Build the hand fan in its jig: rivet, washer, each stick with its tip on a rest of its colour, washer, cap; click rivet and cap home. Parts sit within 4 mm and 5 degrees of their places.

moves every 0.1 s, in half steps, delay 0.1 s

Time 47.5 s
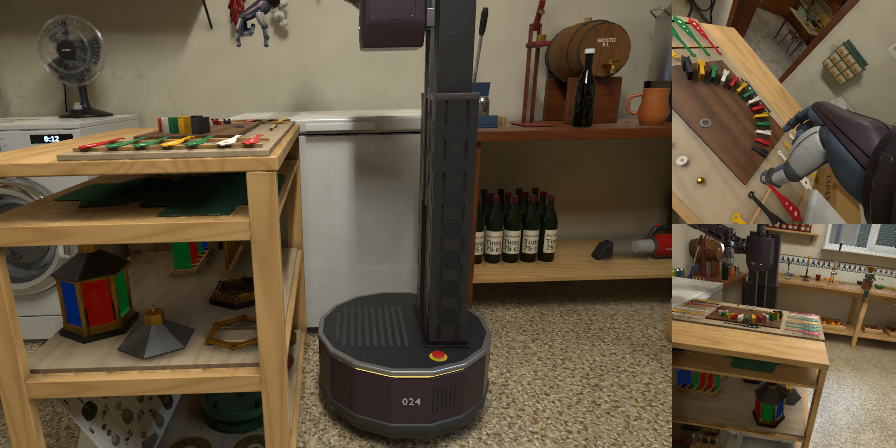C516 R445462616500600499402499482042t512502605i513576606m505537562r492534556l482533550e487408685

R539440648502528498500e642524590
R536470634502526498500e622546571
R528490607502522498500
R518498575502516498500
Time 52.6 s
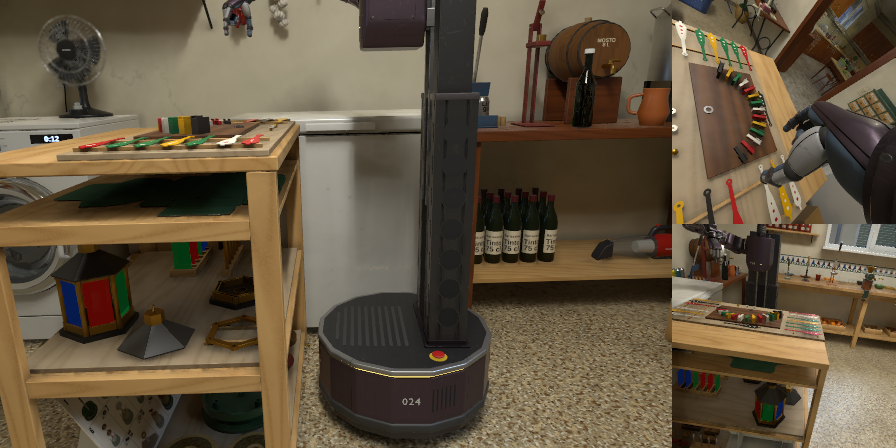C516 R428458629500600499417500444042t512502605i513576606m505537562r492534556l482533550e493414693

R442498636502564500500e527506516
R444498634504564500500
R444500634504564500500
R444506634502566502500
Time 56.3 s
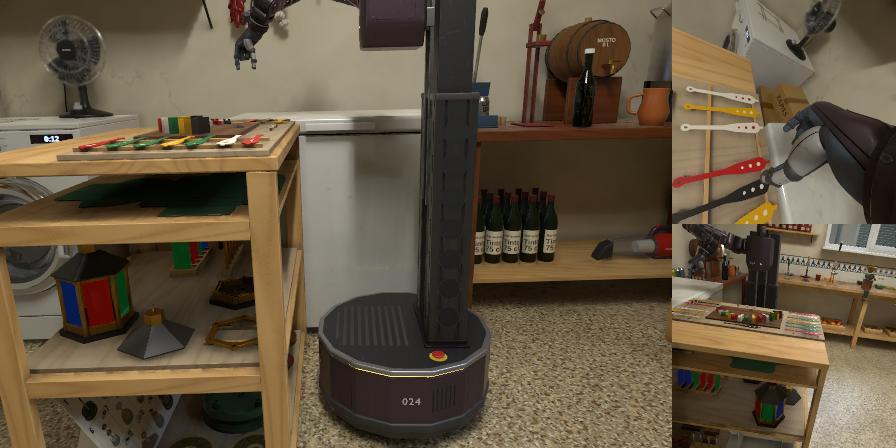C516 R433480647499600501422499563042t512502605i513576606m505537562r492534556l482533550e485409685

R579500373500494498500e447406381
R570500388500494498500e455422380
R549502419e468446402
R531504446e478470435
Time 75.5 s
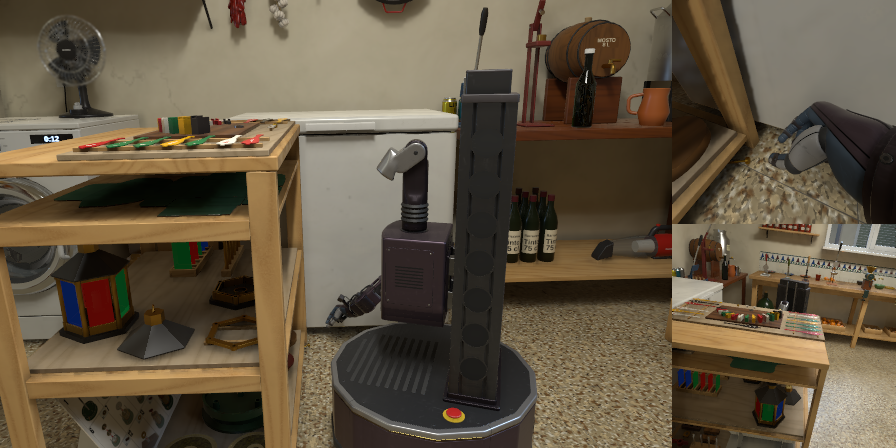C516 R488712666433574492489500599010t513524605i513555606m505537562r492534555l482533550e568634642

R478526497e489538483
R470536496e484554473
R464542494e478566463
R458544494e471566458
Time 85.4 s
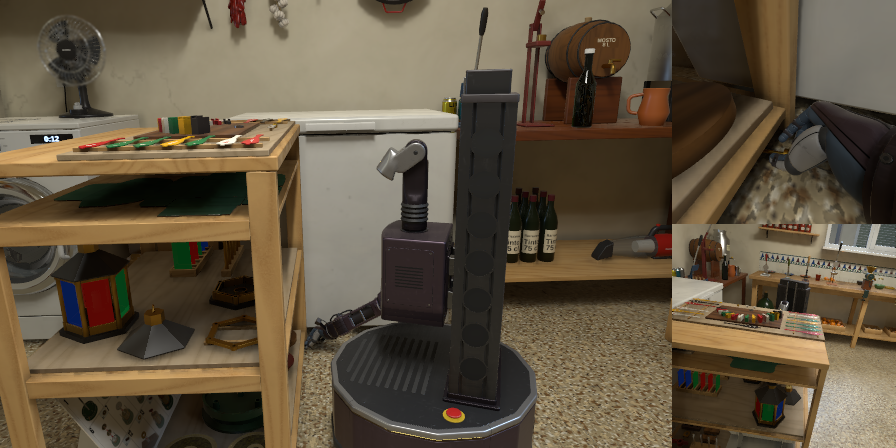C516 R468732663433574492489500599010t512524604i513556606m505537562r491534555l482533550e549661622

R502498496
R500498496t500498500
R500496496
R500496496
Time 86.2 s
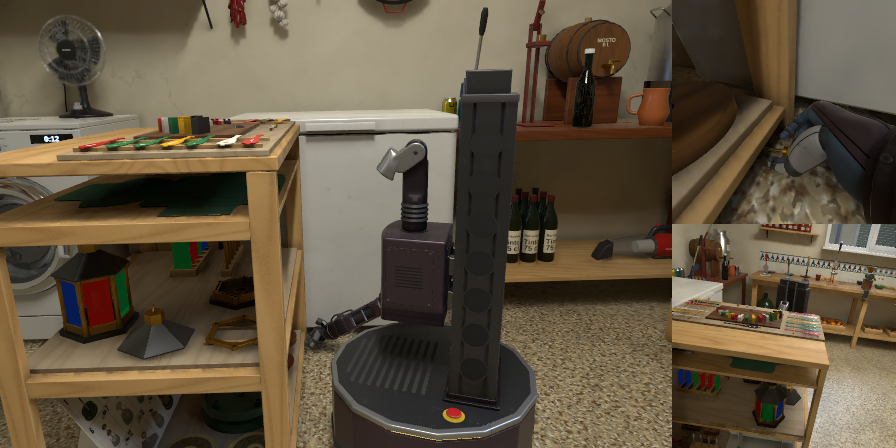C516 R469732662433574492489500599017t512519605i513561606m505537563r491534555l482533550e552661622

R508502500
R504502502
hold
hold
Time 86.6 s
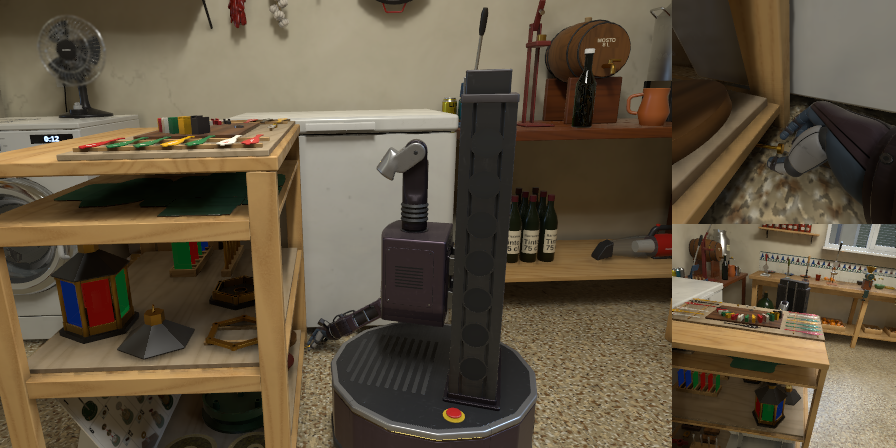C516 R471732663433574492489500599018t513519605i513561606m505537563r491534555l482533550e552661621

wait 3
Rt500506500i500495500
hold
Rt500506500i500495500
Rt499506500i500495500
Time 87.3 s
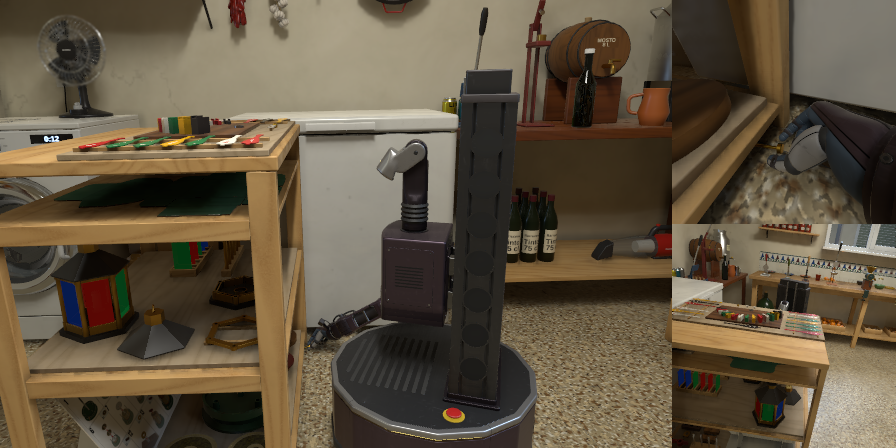C516 R470732663433574492489500599011t513523605i513557606m505537563r491534555l482533550e552661622

Rt499505500i500494500
Rt499506500i500494500
Rt499507499i500493499
Rt499507499i501493499
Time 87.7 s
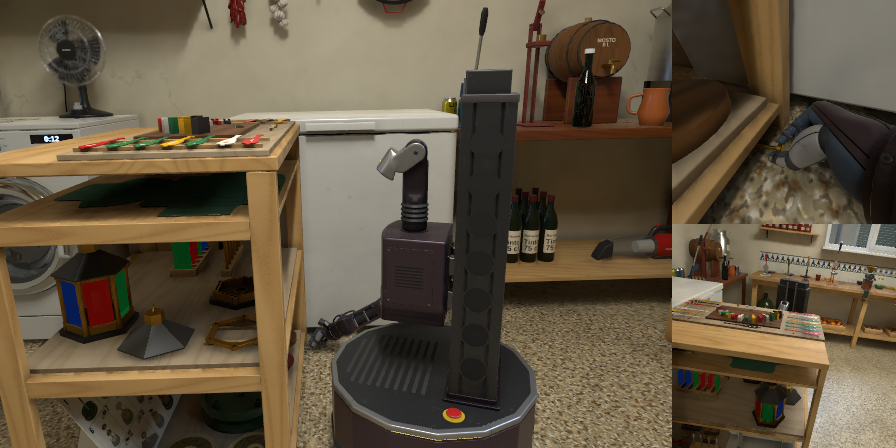C516 R470732663433574492489500599004t514527605i513551606m505537563r491534555l482533550e552661621

Rt499504499i501496499
Rt499509497i501492498m500500499r500500499
Rt500512496i502490496m500500497r500500497l500500498
hold
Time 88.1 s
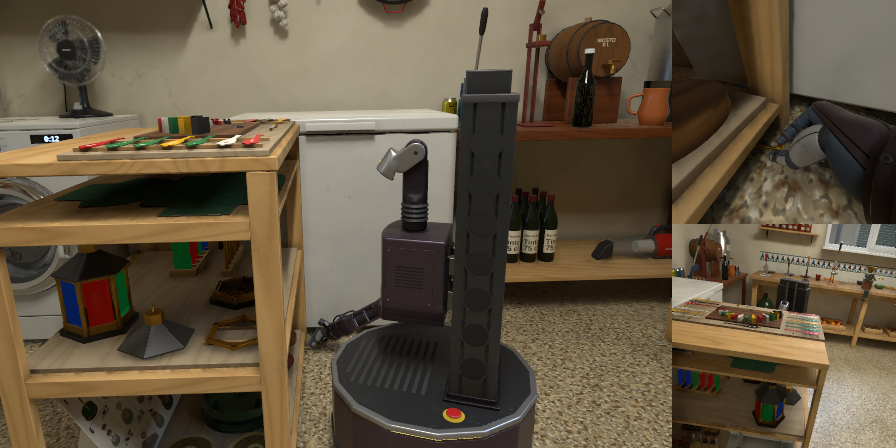C516 R470732663433574492489500599001t514529605i513549606m505537562r491534554l482533549e552661621

Rt500508498i501493498m500500497
Rt500505499i500496499m500500497r500500498l500500498
hold
Rm500500498r500501498l500501498
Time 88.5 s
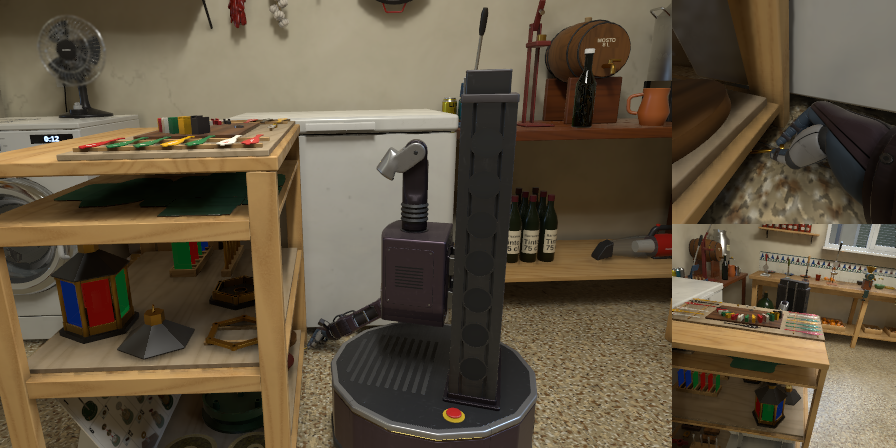C516 R470732663433574492489500599001t513530605i513549606m505537558r491534551l482533546e552661621

hold
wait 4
R500498498
hold
R500498500
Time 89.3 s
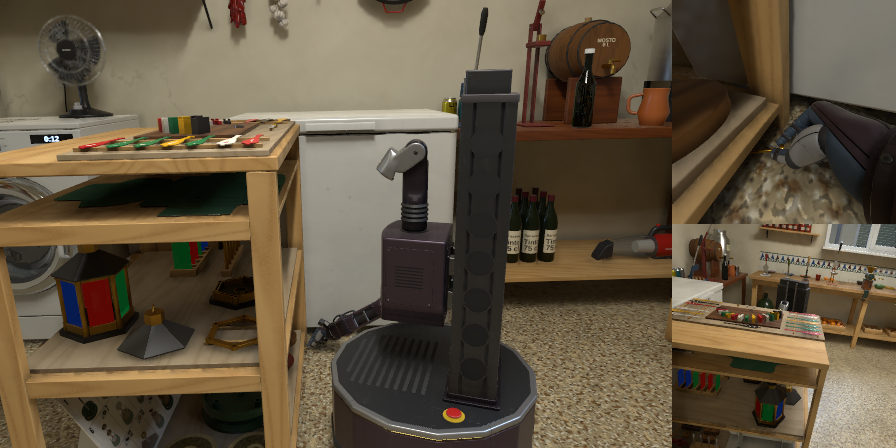C516 R470732662433574492489500599001t513530605i513549606m505537557r492535551l482534545e552661622

hold
hold
R502498500
R504496500
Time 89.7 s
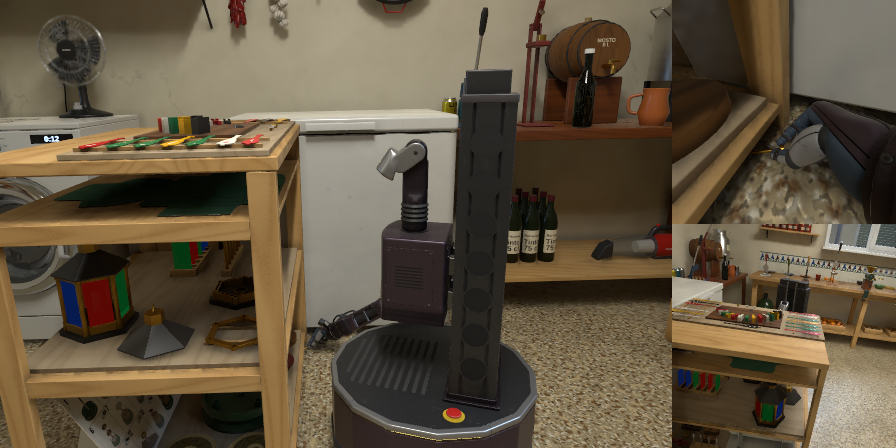C516 R471732663433574492489500599001t513530605i513549606m505537557r492535551l482534545e552661622

R510494499
R516494499
R524494499
R528494496
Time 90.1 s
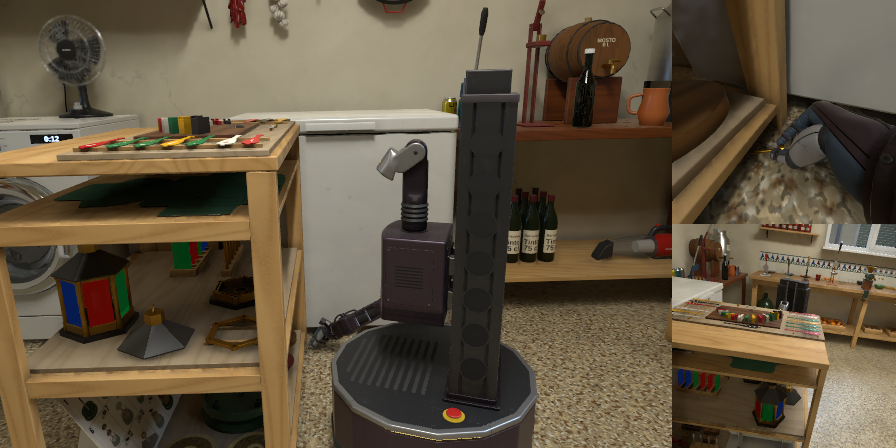C516 R473731662433574492489500599001t513530605i513549606m505537557r492535551l482534545e556660622

R536496496
R540496498
R540498498
R536498498
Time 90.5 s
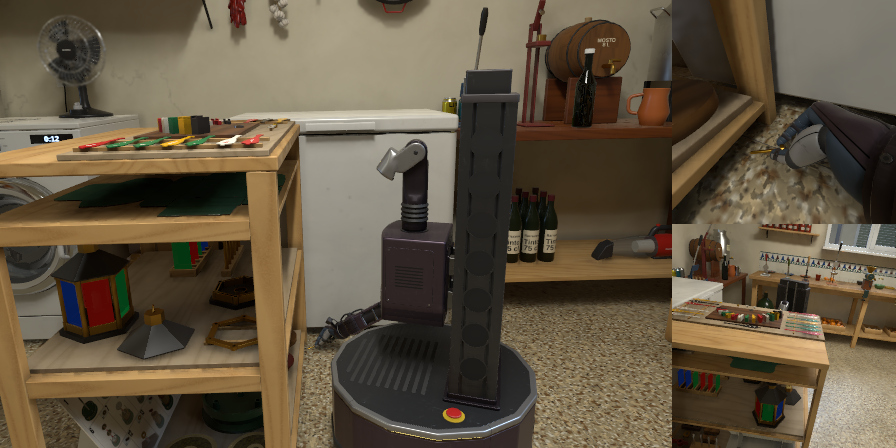C516 R480731662433574492489500599001t513530605i513549606m505537557r492535551l482534545e563660623

R530498498
R524498499t502505498l501500501
hold
hold
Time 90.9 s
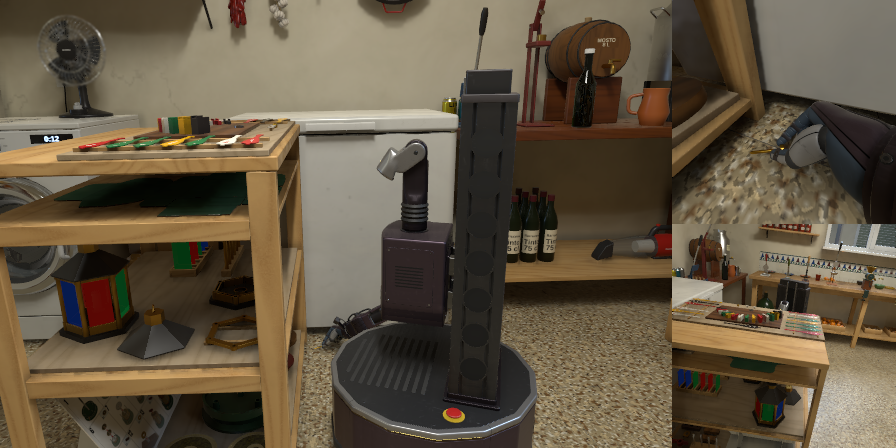C516 R485731662433574492489500599001t514530605i513549606m505537557r492535551l482534546e567659623

R502500500
hold
hold
hold
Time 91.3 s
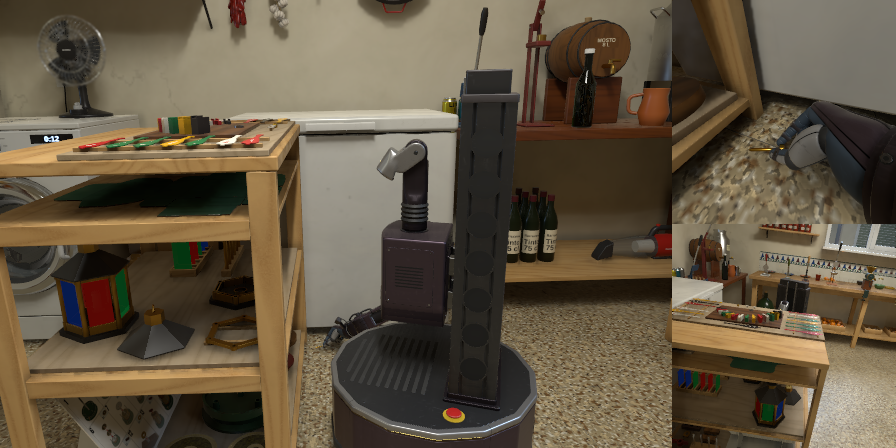C516 R485731662433574492489500599001t515530604i513549606m505537557r492535551l482534546e568659622

R504500498
R512500497
R528500498
R540498498t500505499e535502486
R552498497e545502479
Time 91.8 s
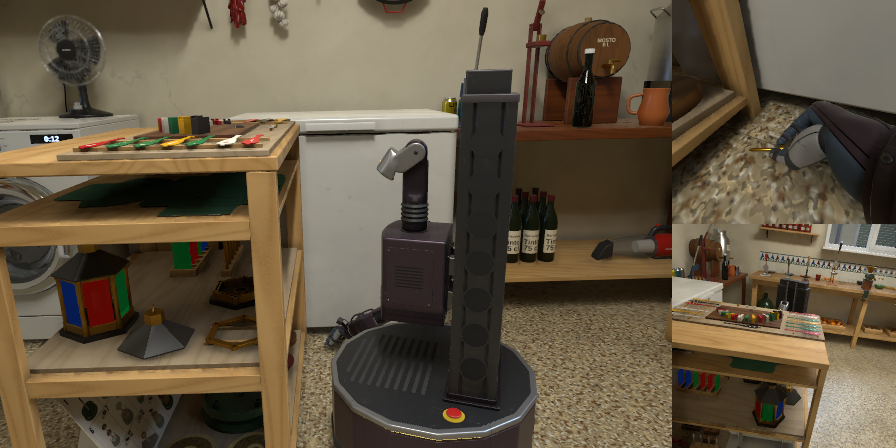C516 R489731661433574492489500599001t515530604i513549606m505537557r492535551l482534546e572659621

R558498495e551500477
R560498496e549496479
R562500494e549498475
R562500494e546500469
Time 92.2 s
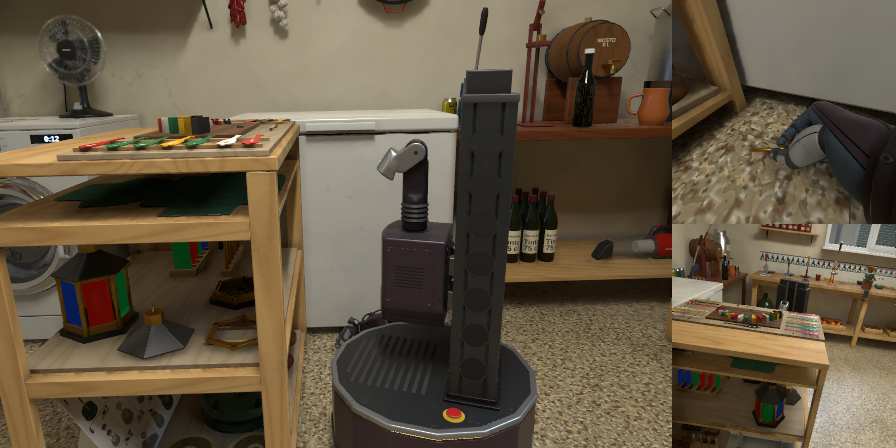C516 R501730660433574492489500599001t514530605i513549606m505537557r492535551l482534546e581658617

R562500494e544500467
R556500497e538498472
R548500497e533498476
R536500498e523498483
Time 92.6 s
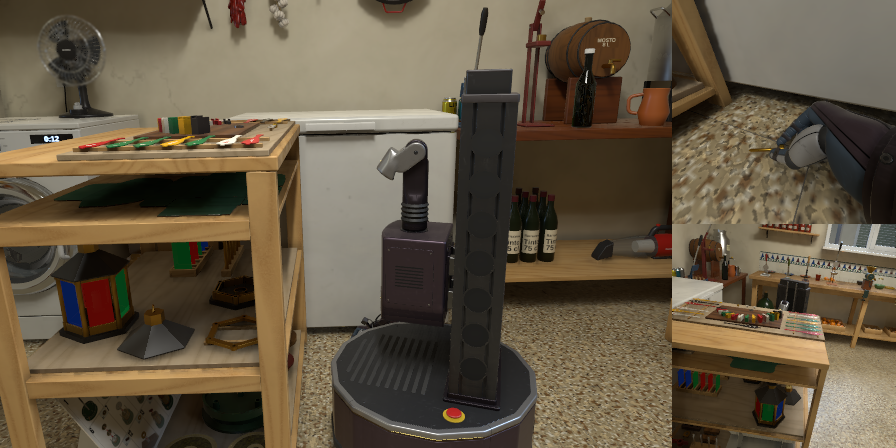C516 R511731660433574492489500599001t514530605i513549606m505537557r492535551l482534546e589658612

R524500499e513500487
R510502497e503504490
R504506498e498506492
R500506500e496506494
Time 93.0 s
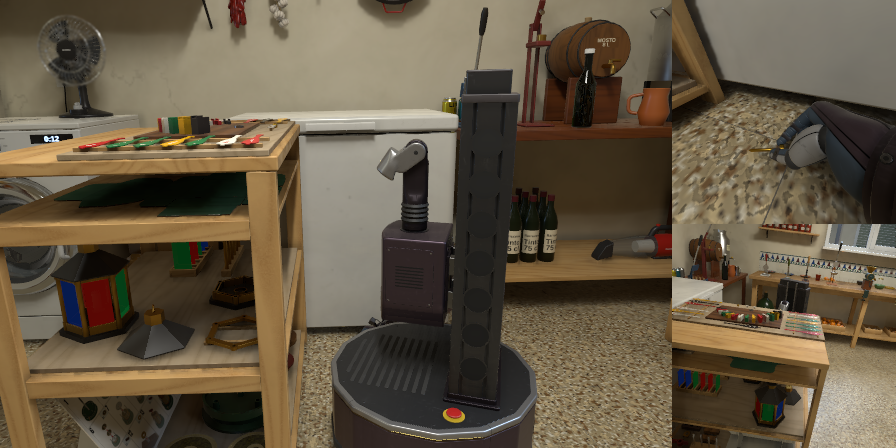C516 R515731659433574492489500599001t514530605i513549606m505537557r492535551l482534546e591658610

R500506500e496506496
Re496504496
hold
Rt499505499i501494498
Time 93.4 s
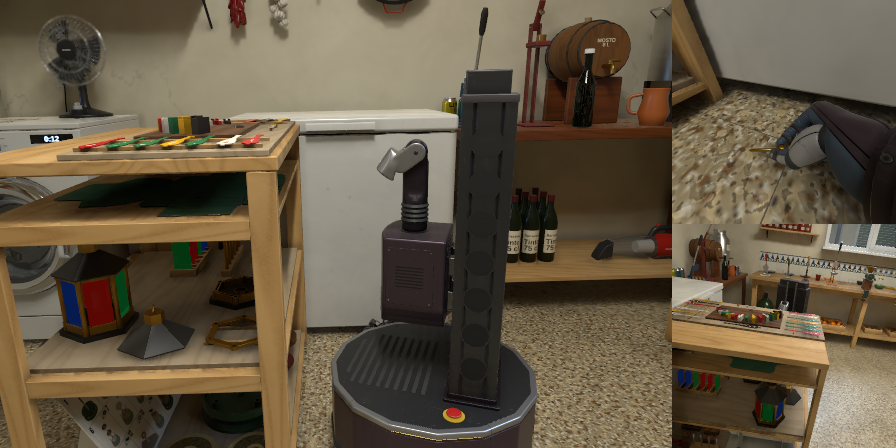C516 R515732659433574492489500599001t514530605i513549606m505537557r492535551l482534546e590659609

hold
hold
Rt500503499i500498499
Rt501500500i500501500
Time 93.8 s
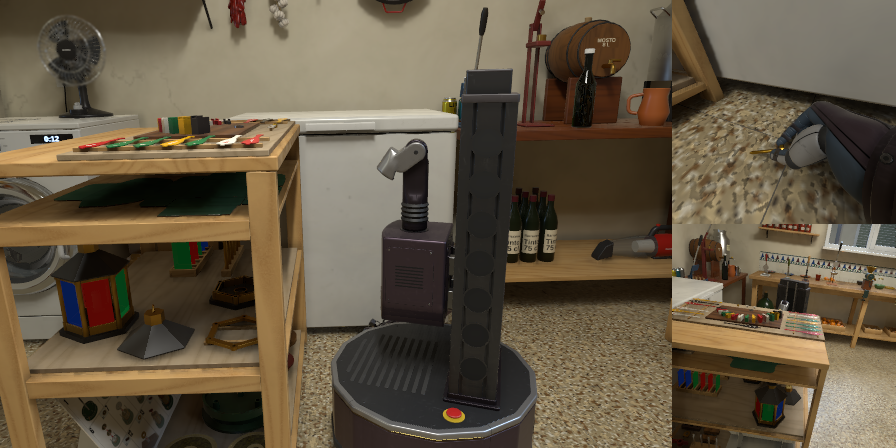C516 R515732659433574492489500599001t513529605i513548605m505537557r492535551l482534546e590659609

Rt501498500i500503500
Rt501496500i500504500
Rt500490500i499509500m500500501r500500501l500500501
Rt499492500m500499503r500500502l500499502
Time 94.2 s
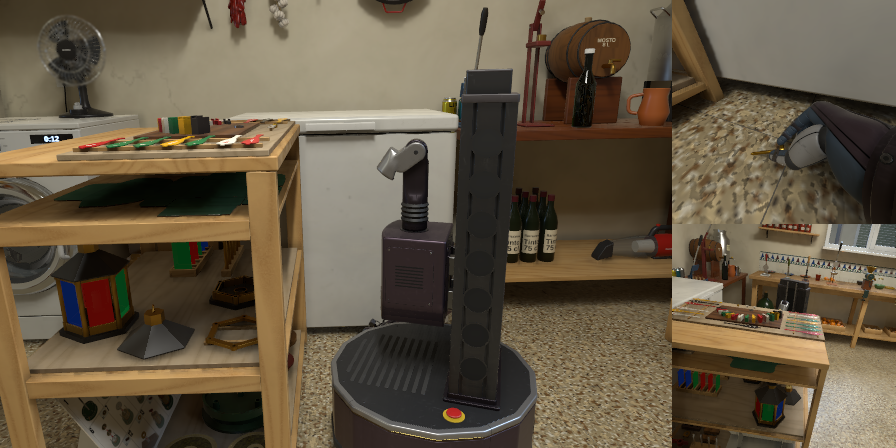C516 R515732659433574492489500599007t514525605i513553605m505537557r492535551l482534546e590659609

Rm500500504r500500503
Ri500502500m500499503r500500502l500499502
Rm500500502r500500502l500499502
Rm500500502l500500501
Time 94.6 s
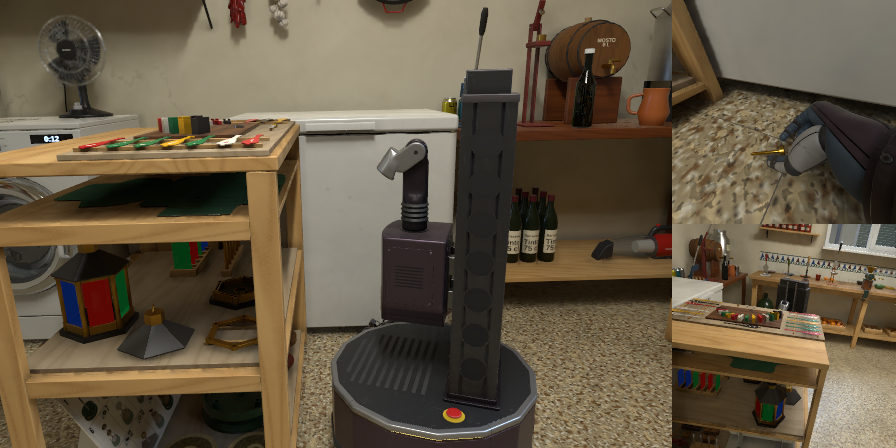C516 R515732659433574492489500599016t513519605i513559605m505536562r492534554l482533549e590659609

Rl500500501
Rr500499501
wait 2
R500496500
R500492500
R502482500
R502470500
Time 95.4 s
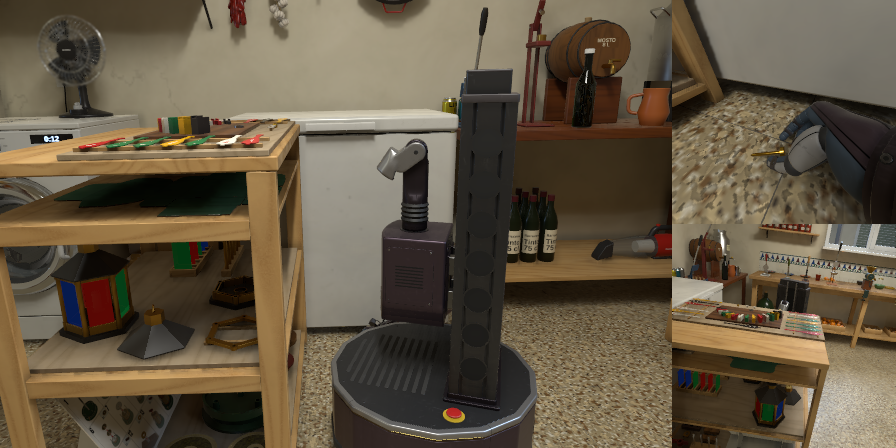C516 R515730659433574492489500599016t513519605i513559605m505536562r492533555l482533550e591657610

R504460502
R500458500
R500466500
hold
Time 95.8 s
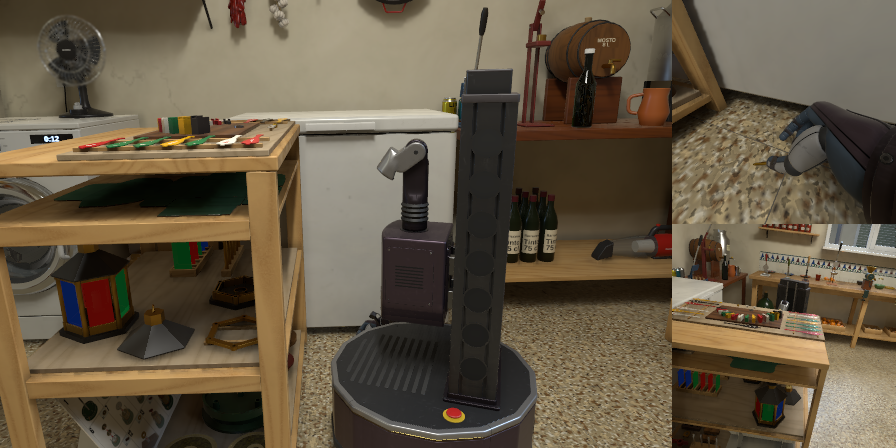C516 R516723659433574492489500599016t513519605i513559605m505536562r492533555l482533550e595651615

R500494500
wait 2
Ri500501500
Rt499493501i499509501
Rt499483501i499519501
Rt500474499i500526499
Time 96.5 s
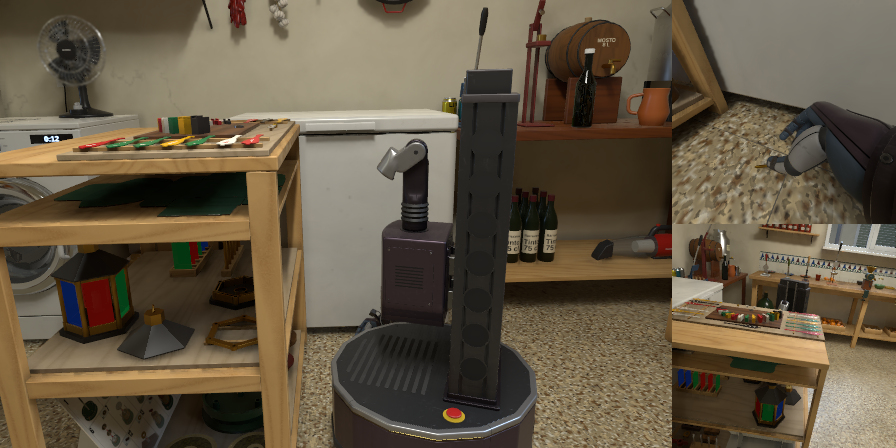C516 R516723659433574492489500599021t512516606i512564606m505536562r492533555l482533550e595650616

Rt501476497i501521497
hold
Rt500493498
hold
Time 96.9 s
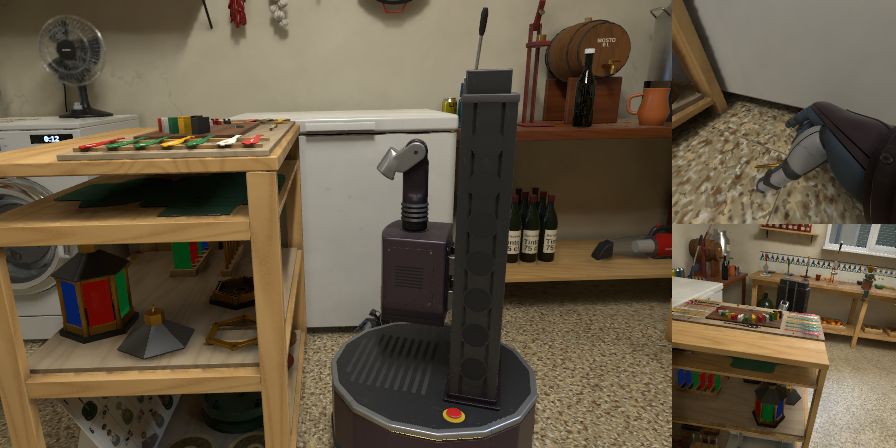C516 R516723659433574492489500599058t513491604i513586605m505536562r492533555l482533550e595650616

hold
hold
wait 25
Re499492512
Rt500506501i499495501
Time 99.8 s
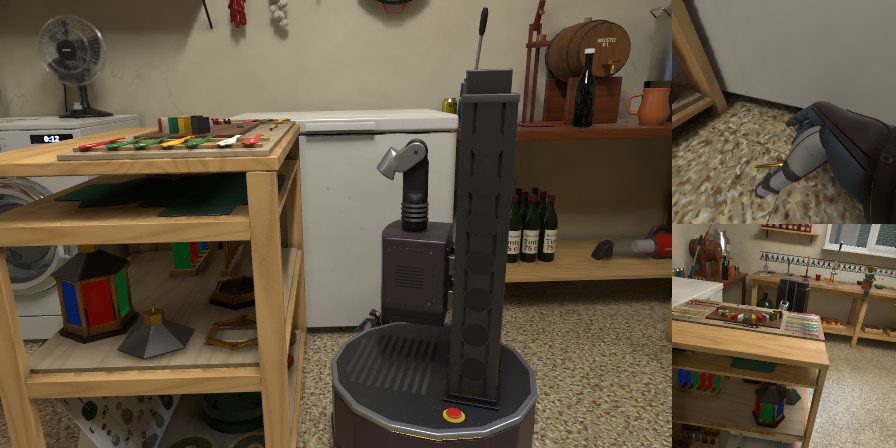C516 R516723659433574492489500599060t513489603i513587604m505536562r492533555l482533550e595650616

R500498500502498496500t500512498i499488494
R498498500502498492500t500515492i500488491
R496498500503498486500t500514487i501491488
R496496500507496480500t500510489i501492490e488476535
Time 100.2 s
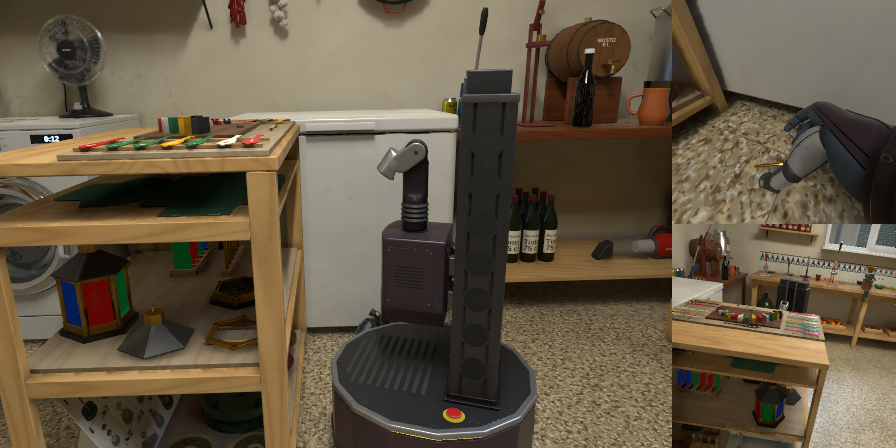C516 R516723659436576492488500599039t513503600i513573599m505536562r492533555l482533550e594647621

R496498500508494469500t501511493i501490494
R494498498510492463500t501511497i501490497
R494498498512492459500t501507499
R496500498512492459500t500503500i500495500
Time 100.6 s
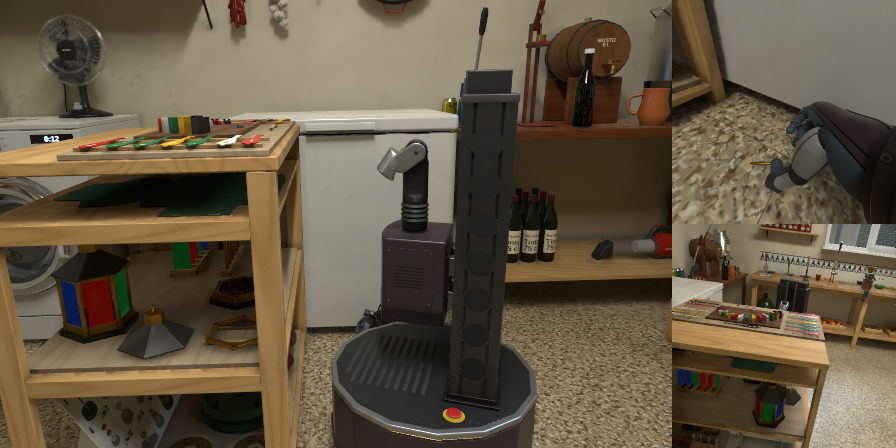C516 R515723659453588495483496599021t514516590i514563591m505536562r492533555l482533550e589641630

R496500498512492457500i500495500
R494502498512492457500
R492504498512492457500t500501500
R492506496512492457500t501504500i500499500
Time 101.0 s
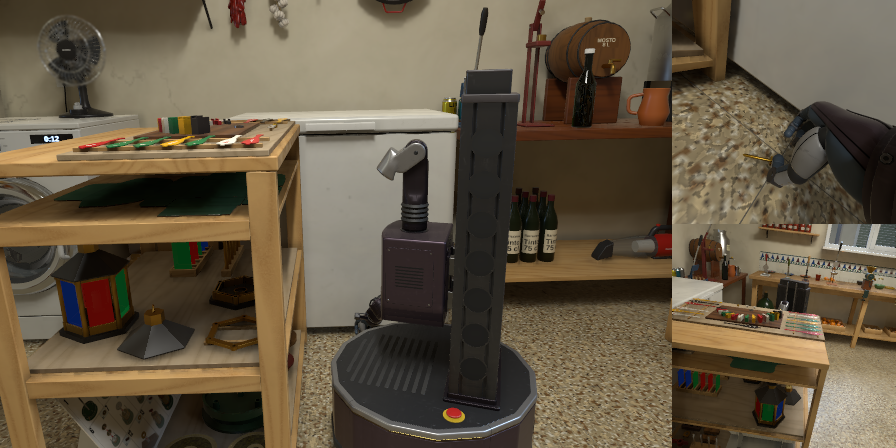C516 R515723659479598501477494597016t514518591i514557591m505536562r492533555l482533550e582639635

R490506497512492457500t500501499i500498499
R490508497512492459500t501504499i501495499m500500498r500501498l501500499
R490508497512492459500t500500499i500499500m500501500r500501500l501500500
R492510496512492459500t500503499i500498499m500500499r500500499l501500499
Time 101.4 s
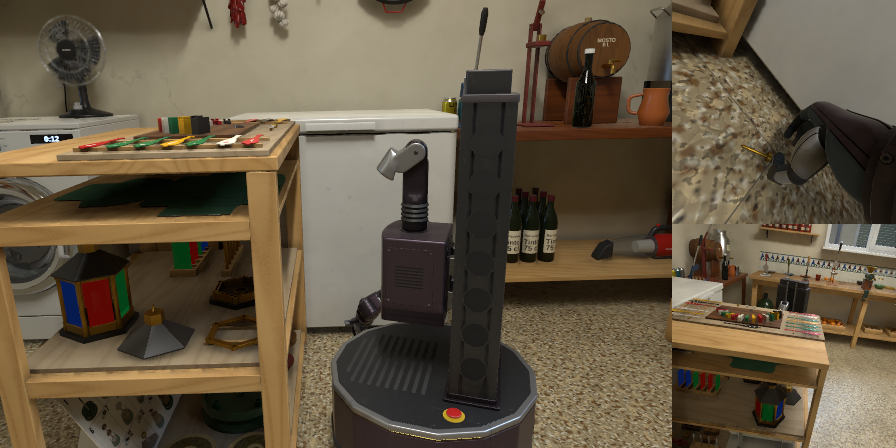C516 R515725659510599510469494595011t514521590i515554591m505536561r492534554l482533549e574644634

R492510496512492457500t500501501i499503501m500500501r500500501l500500501
R492510496512492459500
R494506496508494471500r500500501
R496504498507496482500i500501500e474508500
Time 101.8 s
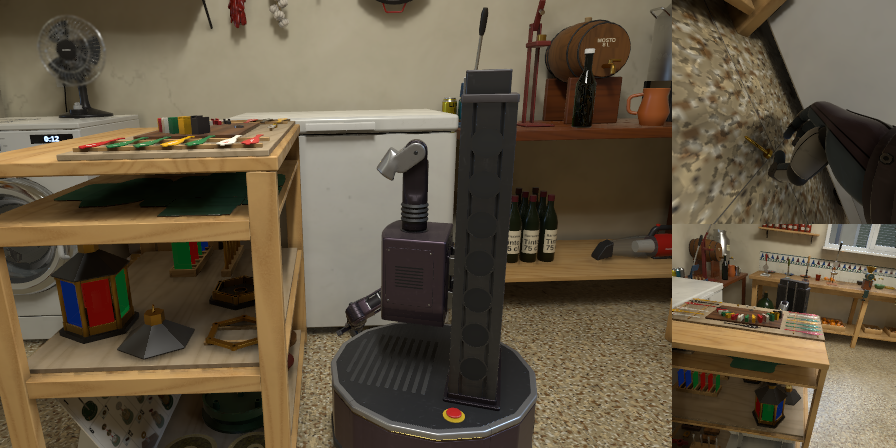C516 R514727658533593518463495593011t514523591i514557592m505536562r492534555l482533550e566650632

R498502498503498488500
R498502500503500490500e475492510
R496502496503498490500e471488514
R485506489502496492500e447472527
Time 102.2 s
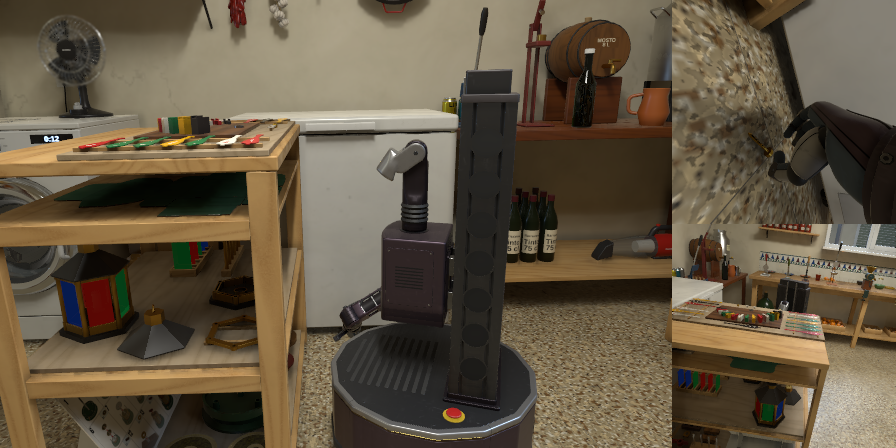C516 R514727658540589521461496592012t514522591i514557592m505536562r492534555l482533550e561649633

R487506489500496492500e428456536
R500502500503498486500e412440539
R510500507507498478500e401444528
R506502506510496469500e392460508
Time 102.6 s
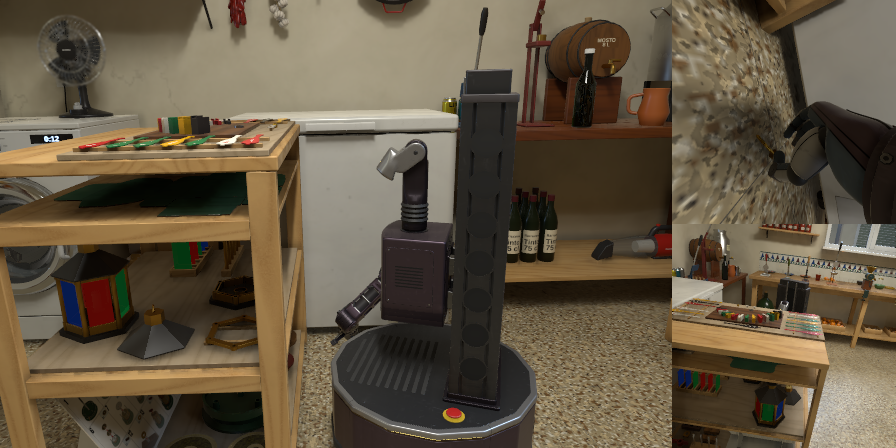C516 R513728657545586523459497591012t514522591i514557592m505536562r492534555l482533550e545640640

R498502504510496469500e401478492
R496502502508496471500e421490483
R498502500505496480500
R498502498503496486500e467500488
